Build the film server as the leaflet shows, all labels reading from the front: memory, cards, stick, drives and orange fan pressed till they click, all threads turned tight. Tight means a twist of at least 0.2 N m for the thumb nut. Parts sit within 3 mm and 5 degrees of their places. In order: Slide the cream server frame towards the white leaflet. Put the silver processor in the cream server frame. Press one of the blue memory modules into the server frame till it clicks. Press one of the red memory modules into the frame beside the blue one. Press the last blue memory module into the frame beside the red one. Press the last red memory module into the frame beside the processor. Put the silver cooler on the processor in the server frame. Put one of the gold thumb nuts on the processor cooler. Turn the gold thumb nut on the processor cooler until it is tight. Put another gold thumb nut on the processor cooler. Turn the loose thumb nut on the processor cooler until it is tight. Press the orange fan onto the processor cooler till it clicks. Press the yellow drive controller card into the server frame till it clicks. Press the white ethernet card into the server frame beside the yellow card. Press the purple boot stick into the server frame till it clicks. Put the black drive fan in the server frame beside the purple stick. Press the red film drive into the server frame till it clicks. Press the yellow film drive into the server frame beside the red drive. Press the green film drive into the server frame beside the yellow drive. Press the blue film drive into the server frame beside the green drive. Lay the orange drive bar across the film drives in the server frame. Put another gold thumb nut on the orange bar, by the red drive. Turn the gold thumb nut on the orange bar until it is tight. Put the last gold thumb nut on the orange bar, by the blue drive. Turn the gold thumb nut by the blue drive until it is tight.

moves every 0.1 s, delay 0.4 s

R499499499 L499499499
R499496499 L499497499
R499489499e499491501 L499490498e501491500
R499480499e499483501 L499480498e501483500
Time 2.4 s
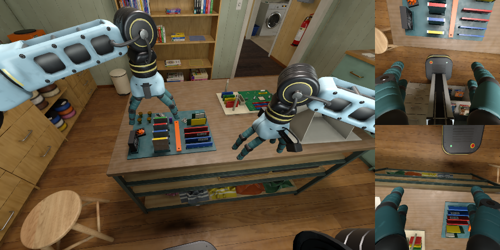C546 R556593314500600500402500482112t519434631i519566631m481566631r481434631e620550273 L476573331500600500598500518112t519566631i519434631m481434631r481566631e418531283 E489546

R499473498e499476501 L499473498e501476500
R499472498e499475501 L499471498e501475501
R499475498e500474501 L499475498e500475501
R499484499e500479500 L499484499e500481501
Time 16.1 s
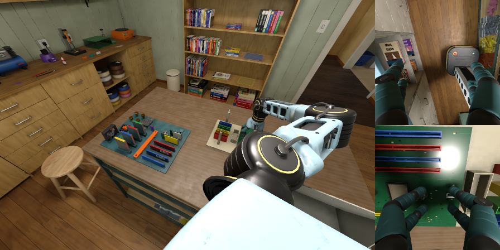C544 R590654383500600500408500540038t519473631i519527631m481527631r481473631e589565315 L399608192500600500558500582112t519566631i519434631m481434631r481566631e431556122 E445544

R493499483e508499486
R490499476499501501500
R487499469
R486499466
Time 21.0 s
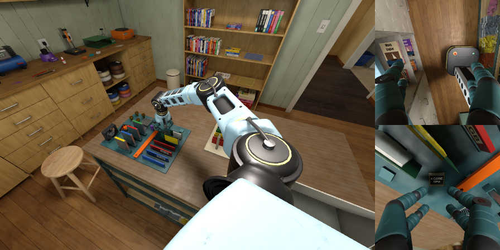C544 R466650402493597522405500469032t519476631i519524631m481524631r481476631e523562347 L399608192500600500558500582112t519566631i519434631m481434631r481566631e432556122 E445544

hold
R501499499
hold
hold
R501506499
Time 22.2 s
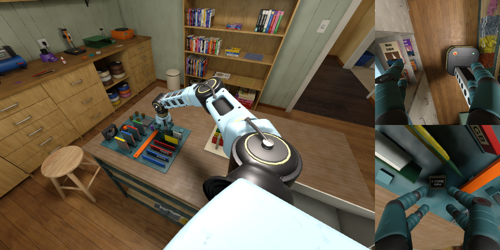C544 R466655402493597521405500469032t519476631i519524631m481524631r481476631e522565347 L399607192500600500558500582112t519566631i519434631m481434631r481566631e432557122 E445544

Ri500495500m500495500r500505500
Rt500505498i500493498m500493498r500507498
Rt500504500i500496500m500496500r500504500
Rt500504500i500496500m500496500r500504500
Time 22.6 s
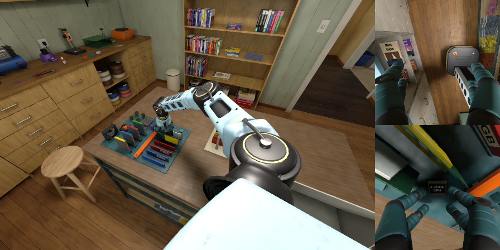C544 R466658402493597522405500469032t519476631i519524631m481524631r481476631e521566346 L399607191500600500558500582112t519566631i519434631m481434631r481566631e432557122 E445544

Rt500503501i500497501m500497501r500503501
Rt500504500i500496500m500496500r500504500
Rt500501500i500499500m500499500r500501500
Rt500504498i500494498m500495498r500504498
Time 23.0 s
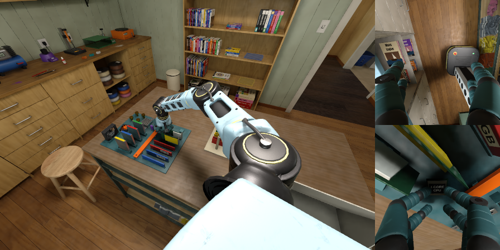C544 R466658402493597522405500469018t519483631i519517630m481517631r481483630e521566346 L399608191500600500558500582112t519566631i519434631m481434631r481566631e432556122 E445544

Rt500506497i500490496m500492496r500508496
Rr500507497
hold
Rm500498500
Rm500499500
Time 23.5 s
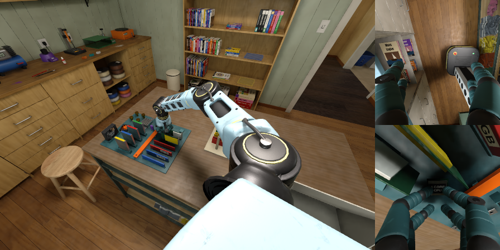C544 R466658402493597522405500469015t519485631i519516631m481512630r481487630e521566346 L399608192500600500558500582112t519566631i519434631m481434631r481566631e432557122 E445544

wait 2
R502485499500501500500
R504469499
R508450499500502500500
R516442498500503500500
R534452496499507500500
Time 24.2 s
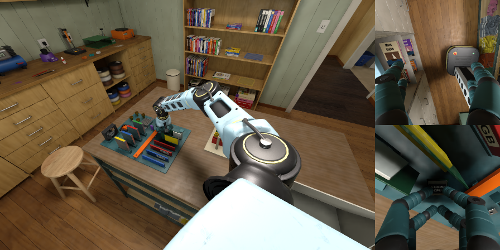C544 R467657402493597522405500469015t519485631i519516631m481507628r481492628e521565347 L399608191500600500558500582112t519566631i519434631m481434631r481566631e432556122 E445544

R553471494499510500500
R567490493499513500500
R574500493499514500500
R576505492499515500500
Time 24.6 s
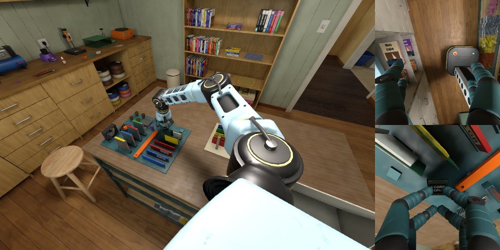C544 R470642402493597522404500472015t519485631i519516631m481507628r481492628e532557348 L399608191500600500558500582112t519566631i519434631m481434631r481566631e432557122 E445544

R576506492499516499500
R576507491499516499500
R576506491499515499500
R576506491500515500500e547508469
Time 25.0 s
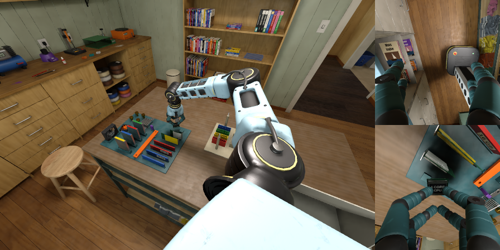C544 R491638400496597522401499486015t519485631i519516631m481507628r481492628e553556345 L399607191500600500558500582112t519566631i519434631m481434631r481566631e432556122 E445544

R575506492500515500500e544510467
R574507492500515500500
R572507492500515499500
R563506493500513499500
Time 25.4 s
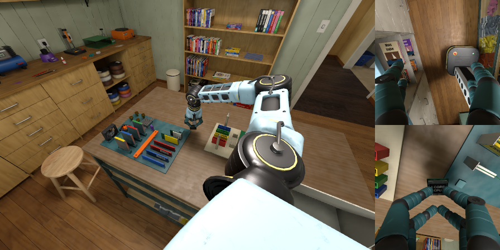C544 R516640397501598522400500503015t519485631i519516631m481507628r481492628e570558336 L399607192500600500558500582112t519566631i519434631m481434631r481566631e431556122 E445544

R550504494501510499500
R531501496501506500500
R515500497
hold
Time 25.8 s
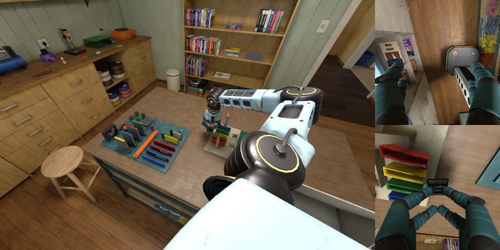C544 R541642395504598522402500521015t519485631i519516631m481507628r481492628e582560325 L399607192500600500558500582112t519566631i519434631m481434631r481566631e431556122 E445544

hold
hold
hold
hold
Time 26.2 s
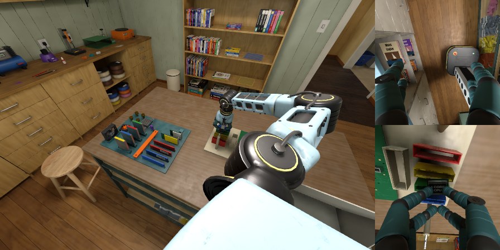C544 R551643394506597522404499527015t519485631i519516631m481507628r481492628e585560322 L399607192500600500558500582112t519566631i519434631m481434631r481566631e431556122 E445544

hold
R499499499
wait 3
B499500499
B491499493
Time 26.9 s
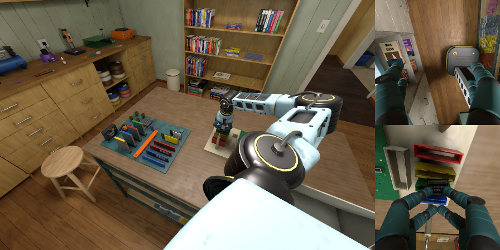C544 R551643394506597522404499528015t519485631i519516631m481507628r481492628e585560322 L399607192500600500558500582112t519566631i519434631m481434631r481566631e431556122 E445544

B477497482
B461496470
B451495463
B447495460
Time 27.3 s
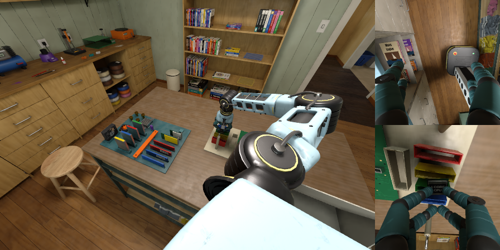C544 R551643394506597522404500528015t519485631i519516631m481507628r481492628e586560321 L399608192500600500558500582112t519566631i519434631m481434631r481566631e432556122 E445544

R501499499500500500500 B451495463
R496500501 B461496470
B477498482
hold
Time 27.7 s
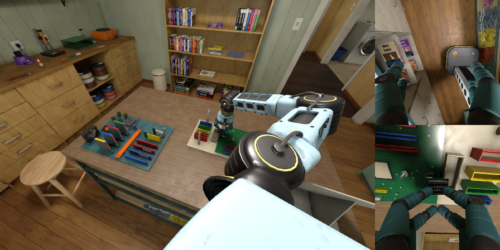C544 R551643393505597522404499528015t519485631i519516631m481507628r481492628e585560321 L399607191499600500558500582112t519566631i519434631m481434631r481566631e431557122 E445544

hold
hold
hold
hold
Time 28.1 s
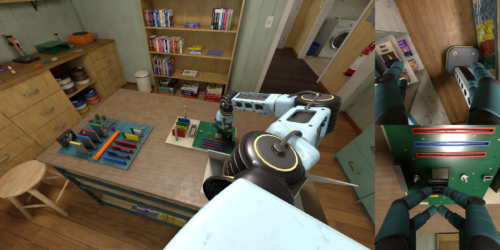C544 R550643395505597522404499528015t519485631i519516631m481507628r481492628e583560323 L398607192499600500558500582112t519566631i519434631m481434631r481566631e429557124 E445544

hold
hold
hold
R498508500
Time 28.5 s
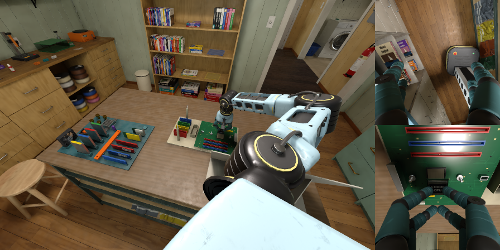C544 R551643394506597522404500528015t519485631i519516631m481507628r481492628e585560322 L399607192500600500558500582112t519566631i519434631m481434631r481566631e431556122 E445544

R499517500
R499522500
R500521500
R500514499
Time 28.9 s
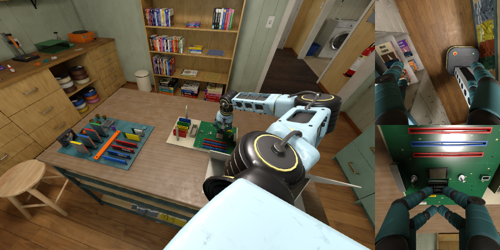C544 R551644394506597522404500528015t519485631i519516631m481507628r481492628e585560322 L399607192500600500558500582112t519566631i519434631m481434631r481566631e431556122 E445544

R500507499
hold
R500500499
hold
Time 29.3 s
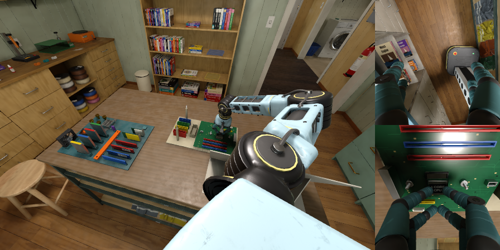C544 R551651394506597522404500528015t519485631i519516631m481507628r481492628e582560325 L399607192500600500558500582112t519566631i519434631m481434631r481566631e431556122 E445544

hold
R501500499501500499500
R501501498504500499500
R501503498505500499500
R501504498
R501505498
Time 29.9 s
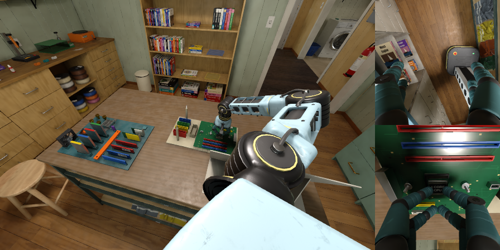C544 R551652394506597522404500528015t519485631i519516631m481507628r481492628e582560326 L399607192500600500558500582112t519566631i519434631m481434631r481566631e431556122 E445544

R500506499
R500506499
R500506499
hold
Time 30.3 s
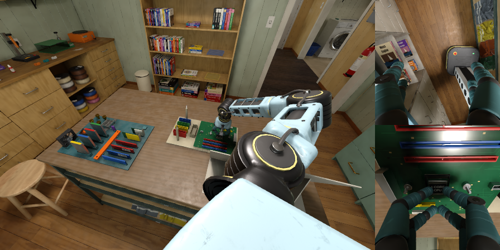C544 R551653394507596526404500528015t519485631i519516631m481507628r481492628e582560325 L399607192500600500558500582112t519566631i519434631m481434631r481566631e431556122 E445544

R501499499
R501499500
hold
hold
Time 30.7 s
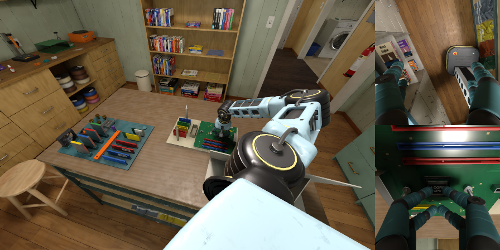C544 R551655394507596526404500528015t518485631i519516631m481507628r481492628e582560326 L399608192500600500558500582112t519566631i519434631m481434631r481566631e431557123 E445544

hold
hold
Rt500505498i500492497m500501500r500499500
Rt500501500i500497499m500506502r500495502
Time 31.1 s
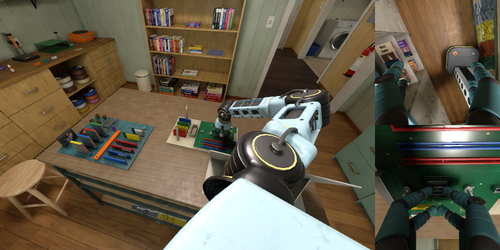C544 R551654394507596526404500528015t519485631i519516631m481507628r481492628e582560326 L399607192500600500558500582112t519566631i519434631m481434631r481566631e431556122 E445544

Rt500496500i500503500m500511503r500489503
Rt500495501i500505501m500512503r500488503
Rt500495501i500505501
Ri500503500
Rt500497500
Ri500502500
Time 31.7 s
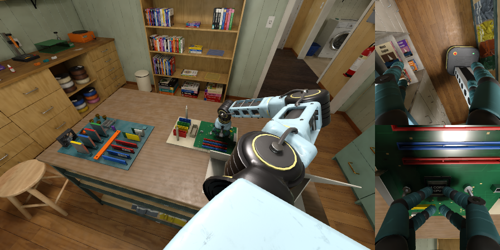C544 R551654394507596526404500528018t519483631i519516631m481514630r481486630e582560326 L399607192500600500558500582112t519566631i519434631m481434631r481566631e431556122 E445544

R497494498500499499500
R489485495499496499500
R473480488498490498500
R454482480496483497500t500501500
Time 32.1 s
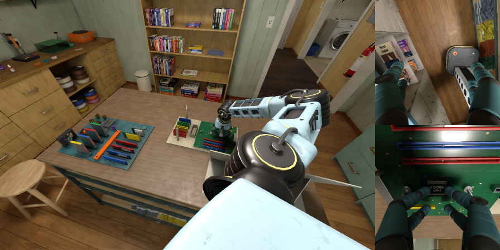C544 R551654394507596526404500528025t519480631i519520631m481520631r481480631e582560326 L399607192500600500558500582112t519566631i519434631m481434631r481566631e431556122 E445544

R438488474495478495500t500505500i500496500m500496500r500504500
R429494471494475495500
R425497469494474495500t500501499i500497499m500497499r500503499
R425498469493473496500t500504499i500492498m500492498r500508498
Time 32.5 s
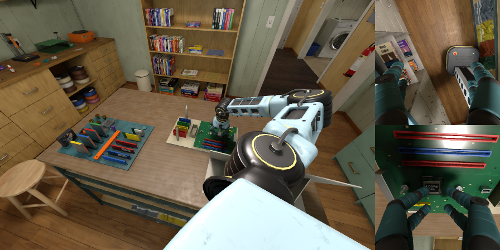C544 R543649391507597525402502518026t519479631i519521631m481520631r481480631e582559326 L399607192500600500558500582112t519566631i519434631m481434631r481566631e431556122 E445544

R425498469493473496500t500502500i500498499m500497499r500503499
R425498468493472497500t500505499i500494498m500493498r500506498
R425498468494472497500t500498501i500502501m500502501r500498501e448497528
R425498468494472498500t500498501m500503502e444496524
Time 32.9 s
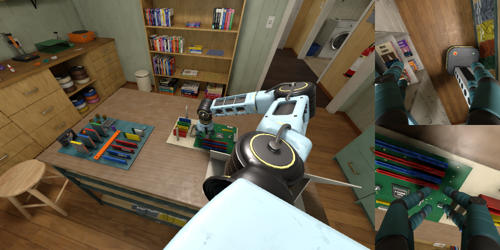C544 R519648381506598520401509489017t519483630i519516630m481516630r481484630e573558334 L399607192500600500558500582112t519566631i519434631m481434631r481566631e431556122 E445544

R426498469494473498500t500498501m500504502e438495521
R426498469494473498500r500498501
R426498469494473499500
R425498469495472499500
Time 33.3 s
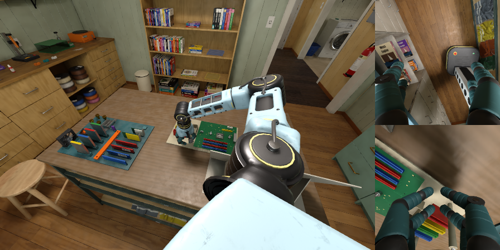C544 R493648371505599515410511457014t519484631i519514630m481514631r481486630e556557344 L399607192500600500558500582112t519566631i519434631m481434631r481566631e431556122 E445544

R425498469495472500500
R425498468495472500500
R426498469494473501500
R426498469495473501500
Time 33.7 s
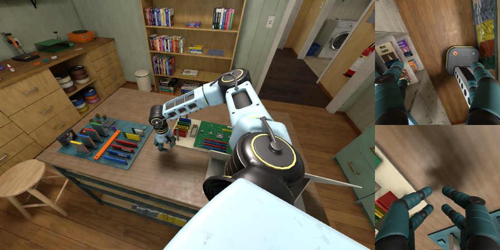C544 R468647361504599509429509430016t519484631i519515631m481515631r481484631e534556348 L399607192500600500558500582112t519566631i519434631m481434631r481566631e432556122 E445544

R432498471495475502500
R442498475496478502500
R460499482497485502500
R478499491499492501500
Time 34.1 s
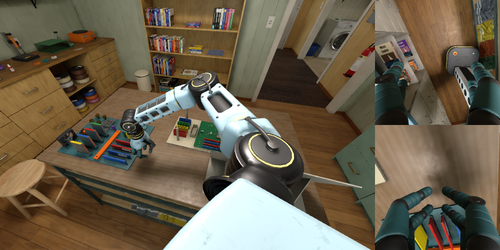C544 R443647350502600504455504411016t519484631i519515631m481515632r481484631e511559345 L399607192500600500558500582112t519566631i519434631m481434631r481566631e432556122 E445544

R493499497500497501500
hold
hold
hold
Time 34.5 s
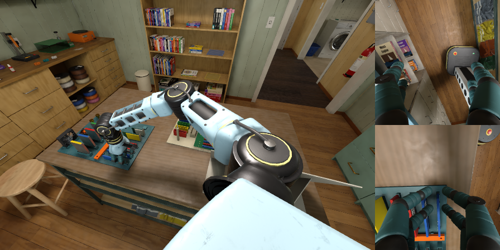C544 R427646343501600500474500404016t519484631i519516631m481515632r481484631e498562339 L399607192500600500558500582112t519566631i519434631m481434631r481566631e433557122 E445544

R501500501
hold
B504501500
B514505500
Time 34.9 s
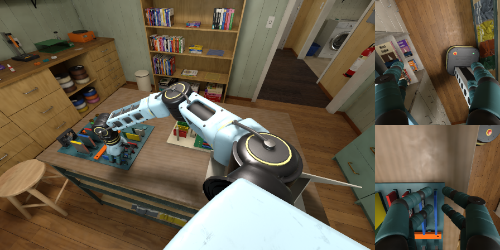C544 R426646343500600500474500403016t519484631i519516631m481515632r481484631e497562339 L399607192500600500558500582112t519566631i519434631m481434631r481566631e432557122 E445544

B527510500
B536513499
B536513499
B528510499
B514505500
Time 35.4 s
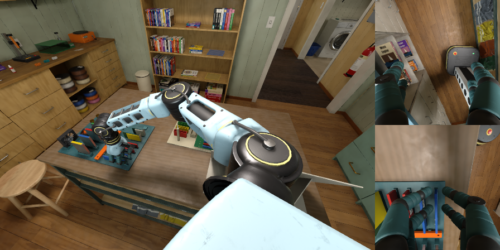C544 R425646344500600500474500403016t519484631i519516631m481515632r481484631e493563340 L398607192499600500558500582112t519566631i519434631m481434631r481566631e428557124 E445544

hold
hold
hold
hold
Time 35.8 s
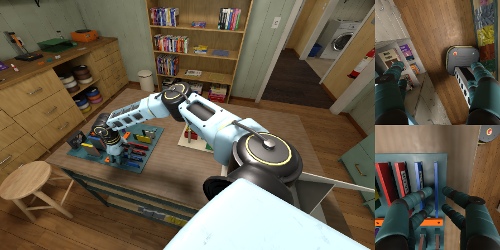C544 R428647343501600500474500403016t519484631i519516631m481515632r481484631e501562338 L400608191501600500558500582112t519566631i519434631m481434631r481566631e435556121 E445544

hold
hold
hold
hold
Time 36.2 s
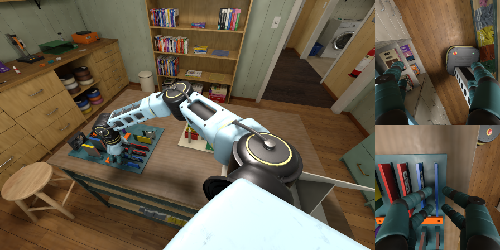C544 R426646344500600500474500403016t519484631i519516631m481515632r481484631e495563339 L399607192499600500557500582112t519566631i519434631m481434631r481566631e430557123 E445544

hold
hold
hold
R501507501
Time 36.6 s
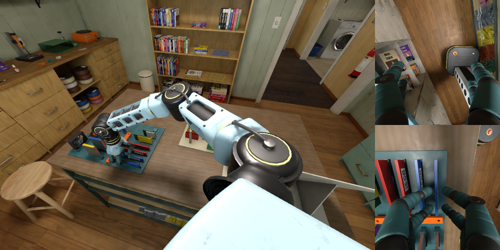C544 R426646343500600500474500403016t519484631i519516631m481515632r481484631e498562339 L399607191500600500558500582112t519566631i519434631m481434631r481566631e433557122 E445544

R502513502
R502519502
R501519501500500501500
R501514500
